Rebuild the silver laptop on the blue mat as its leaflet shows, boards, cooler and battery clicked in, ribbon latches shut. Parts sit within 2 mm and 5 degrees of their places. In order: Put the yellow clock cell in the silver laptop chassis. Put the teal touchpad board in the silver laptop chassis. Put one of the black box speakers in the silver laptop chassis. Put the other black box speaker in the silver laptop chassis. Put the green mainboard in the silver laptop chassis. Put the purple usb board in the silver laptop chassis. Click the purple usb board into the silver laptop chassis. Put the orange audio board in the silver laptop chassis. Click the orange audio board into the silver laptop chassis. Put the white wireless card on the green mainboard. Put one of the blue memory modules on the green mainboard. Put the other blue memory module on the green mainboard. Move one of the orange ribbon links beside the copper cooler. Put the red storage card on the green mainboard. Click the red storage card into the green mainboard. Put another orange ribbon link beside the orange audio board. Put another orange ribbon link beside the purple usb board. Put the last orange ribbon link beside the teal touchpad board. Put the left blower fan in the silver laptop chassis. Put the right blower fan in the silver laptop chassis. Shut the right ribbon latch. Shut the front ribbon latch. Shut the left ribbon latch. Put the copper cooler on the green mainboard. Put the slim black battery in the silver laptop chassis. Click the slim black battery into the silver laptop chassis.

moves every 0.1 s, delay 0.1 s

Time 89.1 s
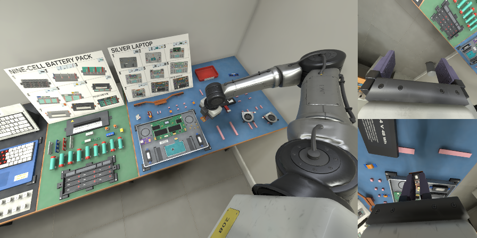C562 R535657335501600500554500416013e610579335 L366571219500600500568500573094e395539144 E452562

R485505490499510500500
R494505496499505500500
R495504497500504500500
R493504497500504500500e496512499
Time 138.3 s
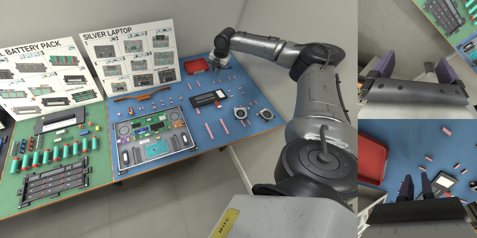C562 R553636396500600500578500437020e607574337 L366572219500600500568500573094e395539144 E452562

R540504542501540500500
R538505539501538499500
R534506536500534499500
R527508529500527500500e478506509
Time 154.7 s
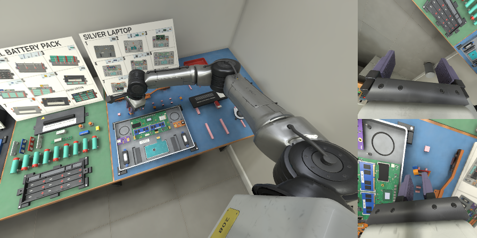C562 R443641339460592493439480577022e543593344 L366571219500600500568500573094e395539144 E452562

R499513498497499505500
R498516497497499504500
R496513498499500502500
R495510499
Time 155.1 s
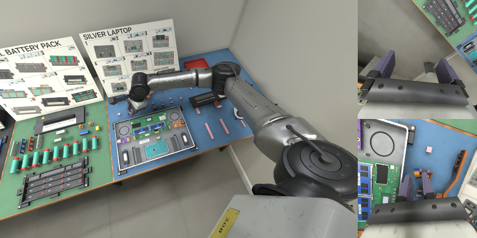C562 R442645339456589490439479577022e544596344 L366572219500600500568500573094e395539144 E452562

R496508499
R497505499
hold
R499501500
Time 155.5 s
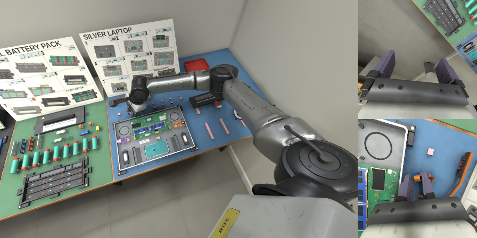C562 R441649338456589490440479577022e542598343 L366571219500600500568500573094e395539144 E452562

R500500500500500500487
R500500500
hold
hold
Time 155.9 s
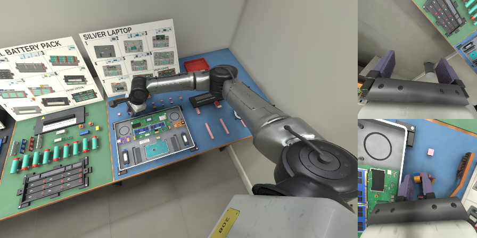C562 R441649338456589490440479577022e542598342 L366571219500600500568500573094e395539144 E452562

hold
hold
hold
hold
R502490500
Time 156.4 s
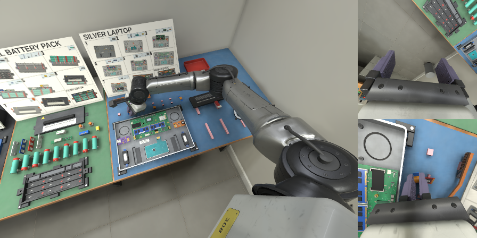C562 R441649338456589490440478577012e542598342 L366571219500600500568500573094e395539144 E452562

R506479502500499499500
R514471509502496496500
R525472518504492491500
R539480528508487485500
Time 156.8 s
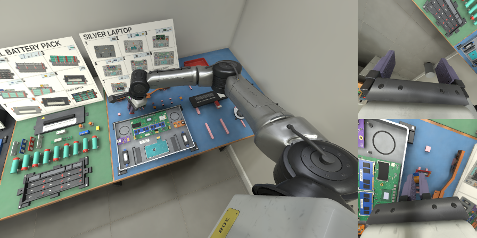C562 R445640340460591491436479574012e544594344 L366571219500600500568500573094e395539144 E452562

R550491537511483480500e516476508
R556500541513481478500e518478507
R556503542514481479500e519481506
R552507539514482481500
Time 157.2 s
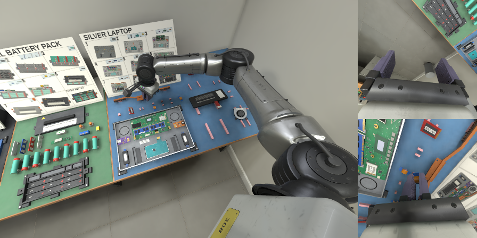C562 R465637355487599499417489554012e551585347 L366572219500600500568500573094e395539143 E452562

R544511533513484484500
R528520521508490490500
R512528510504496495500
R503526503
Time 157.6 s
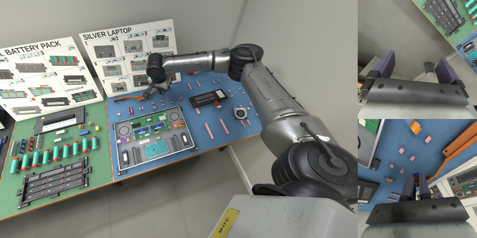C562 R480642366504599512407499537012e558582348 L366572219500600500568500573094e395539144 E452562

R500519500
R500512500
R500509500
R500506500
